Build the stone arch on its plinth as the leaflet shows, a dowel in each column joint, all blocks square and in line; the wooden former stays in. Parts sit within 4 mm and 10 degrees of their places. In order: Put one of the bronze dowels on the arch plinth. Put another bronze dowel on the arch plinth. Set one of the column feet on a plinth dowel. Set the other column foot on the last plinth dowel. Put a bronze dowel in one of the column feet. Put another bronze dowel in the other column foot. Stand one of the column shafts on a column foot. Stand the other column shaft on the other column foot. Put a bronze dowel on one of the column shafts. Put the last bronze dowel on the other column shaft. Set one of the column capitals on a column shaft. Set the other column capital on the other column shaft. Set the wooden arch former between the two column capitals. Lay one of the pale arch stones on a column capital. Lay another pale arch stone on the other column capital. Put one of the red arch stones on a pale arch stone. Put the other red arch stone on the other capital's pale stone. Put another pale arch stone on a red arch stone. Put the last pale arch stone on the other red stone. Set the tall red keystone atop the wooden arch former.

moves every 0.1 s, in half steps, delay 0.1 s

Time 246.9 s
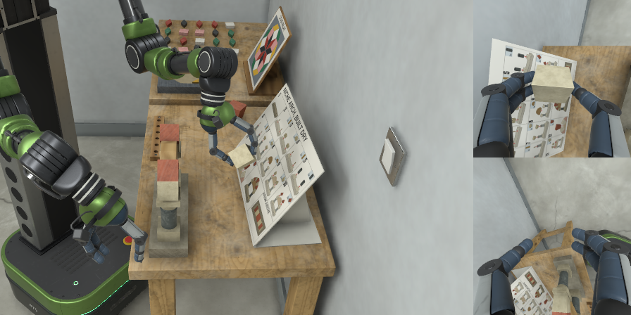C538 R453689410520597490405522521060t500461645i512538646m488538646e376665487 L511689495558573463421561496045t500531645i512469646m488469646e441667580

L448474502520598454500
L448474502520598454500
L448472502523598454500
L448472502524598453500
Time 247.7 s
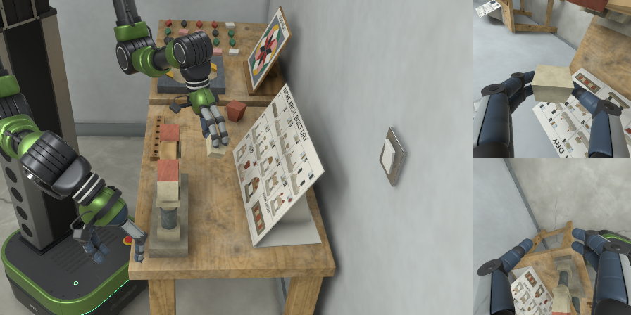C538 R453689410520597490405522521060t500461645i512538646m488538646e376665487 L495680494532563429494576565045t500531645i512469646m488469646e434671585

L446468502535596457500
L446466502536596459500
L446466502540596461500
L446468502542596462500
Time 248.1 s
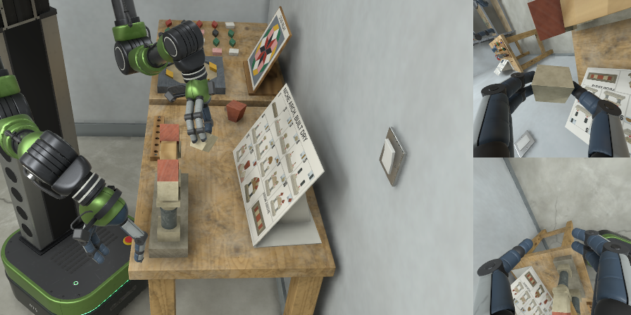C538 R453689410520597490405522521060t500461645i512538646m488538646e376665487 L487676494513570430538562569045t500531645i512469646m488469646e433671584

L444468500546596464500
L444470500548594467500
L442472500552592466500
L443476499556588468500
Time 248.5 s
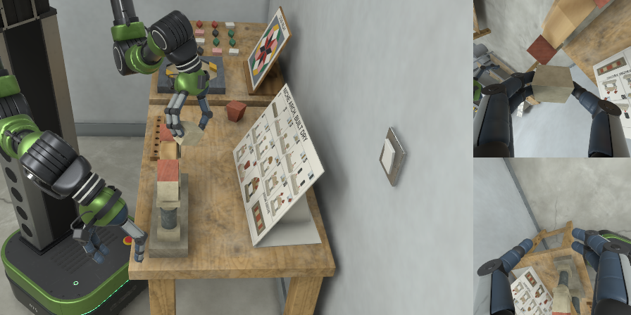C538 R453689410520597490405522521060t500461645i512538646m488538646e376665487 L478672494494586450582532547045t500531645i512469646m488469646e433668576

L442482497562584469500
L446492496566574471500
L452502494563560471500
L467520493547540479500
